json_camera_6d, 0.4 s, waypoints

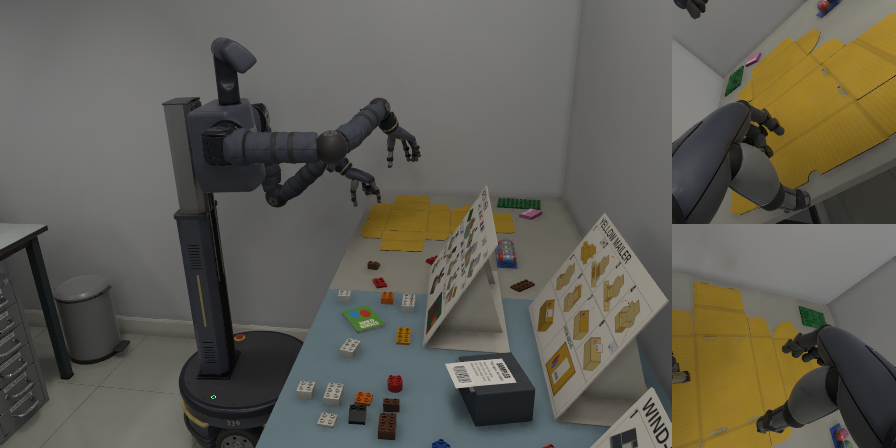R 222 -220 1910, 7 94 34, 77 -27 58, 85, tips 15 -1 126, 21 98 127, 4 101 125, -12 101 122, -28 99 105. L 117 -84 2042, 22 93 31, -95 13 26, 51, tips 15 -1 124, 15 -90 126, 6 -43 74, -10 -40 66, -22 -38 60. Base. Camera 726, -5 -93 -36
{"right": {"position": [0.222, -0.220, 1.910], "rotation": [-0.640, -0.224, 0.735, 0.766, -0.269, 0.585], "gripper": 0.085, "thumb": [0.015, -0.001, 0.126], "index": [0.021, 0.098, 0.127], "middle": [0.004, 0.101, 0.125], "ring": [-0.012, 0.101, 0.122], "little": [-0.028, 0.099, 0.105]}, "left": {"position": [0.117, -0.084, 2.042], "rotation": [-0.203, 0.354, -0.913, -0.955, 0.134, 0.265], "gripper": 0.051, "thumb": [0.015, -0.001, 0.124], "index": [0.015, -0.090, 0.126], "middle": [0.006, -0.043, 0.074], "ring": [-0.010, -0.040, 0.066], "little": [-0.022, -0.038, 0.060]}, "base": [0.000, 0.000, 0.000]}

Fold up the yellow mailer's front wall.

{"right": {"position": [0.241, -0.168, 1.927], "rotation": [-0.826, -0.138, 0.547, 0.559, -0.322, 0.764], "gripper": 0.081, "thumb": [0.015, -0.001, 0.125], "index": [0.021, 0.099, 0.126], "middle": [0.004, 0.098, 0.125], "ring": [-0.012, 0.100, 0.122], "little": [-0.028, 0.100, 0.105]}, "left": {"position": [0.113, -0.081, 2.038], "rotation": [-0.209, 0.352, -0.912, -0.957, 0.120, 0.266], "gripper": 0.049, "thumb": [0.015, -0.009, 0.117], "index": [0.015, -0.102, 0.125], "middle": [0.006, -0.043, 0.074], "ring": [-0.010, -0.040, 0.067], "little": [-0.021, -0.038, 0.060]}, "base": [0.000, 0.000, 0.000]}
